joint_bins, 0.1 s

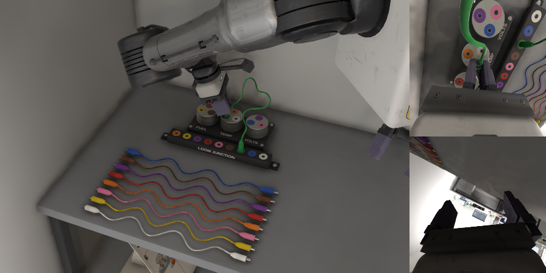R joints -31 5 -15 124 41 -103 32, 126 -67 983, -36 61 -71, -31 -79 -52, 94. L joints 48 32 -83 67 87 -61 -92, 492 190 914, -19 -34 -92, -87 49 0, 11. Torso joints 681. Base. Camera -582 568 1827, 71 -22 -66, -29 -96 0

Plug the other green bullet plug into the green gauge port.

128 128 128 128 128 128 128 255 128 128 129 127 129 128 126 0 128 128 128 128
